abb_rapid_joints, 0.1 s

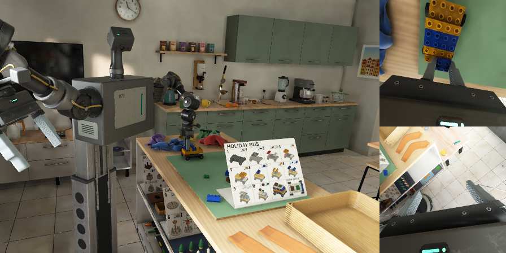R joints -6 122 2 67 -64 53 68, 456 -672 490, 49 27 -83, 40 -91 -6, 110. L joints 74 112 -109 134 -61 -18 -25, 142 537 96, 0 0 -100, 76 -65 0, 30. Torso joints 840. Base. Camera 975 -1013 702, -45 85 -26, 88 48 5
T_ROB_R: MoveAbsJ [-5.6,121.7,1.6,67.0,-64.4,53.4,67.7], vmax, fine, tool0;
T_ROB_R: g_MoveTo 110.0;
T_ROB_L: MoveAbsJ [74.2,112.0,-109.1,133.9,-60.6,-18.0,-24.7], vmax, fine, tool0;
T_ROB_L: g_MoveTo 30.4;
Set_torso [840.3];
Set_base [0.0,0.0,0.0];

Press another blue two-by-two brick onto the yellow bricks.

T_ROB_R: MoveAbsJ [-5.6,121.7,1.6,67.1,-64.5,53.3,67.8], vmax, fine, tool0;
T_ROB_L: MoveAbsJ [74.2,111.3,-109.9,133.0,-59.7,-18.2,-25.3], vmax, fine, tool0;
T_ROB_L: g_MoveTo 0.8;
Set_base [-0.1,0.0,0.0];
